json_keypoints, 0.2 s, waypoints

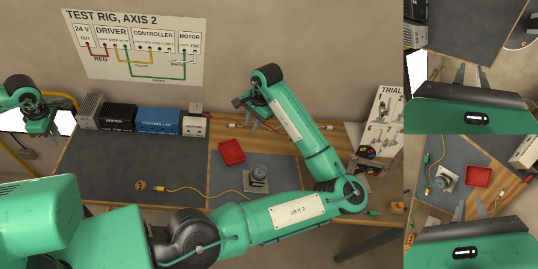R 387 -584 206, -1 1 -100, 96 30 -1, 26. L 562 67 184, 0 1 -100, -96 27 1, 26. Base. Camera -71 -194 863, 57 -25 -79, -35 -94 4
{"right": {"points": [388.3, -585.1, 326.0, 364.9, -590.4, 206.2, 408.8, -576.8, 205.9]}, "left": {"points": [562.6, 65.7, 304.4, 540.1, 73.2, 184.6, 584.4, 61.0, 184.3]}, "base": [0.0, 0.0, 0.000]}

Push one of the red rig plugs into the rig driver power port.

{"right": {"points": [387.8, -647.4, 307.6, 363.4, -649.7, 187.9, 409.0, -644.3, 187.4]}, "left": {"points": [562.7, 65.7, 304.5, 540.2, 73.4, 184.6, 584.5, 61.1, 184.4]}, "base": [0.1, 0.2, 0.000]}
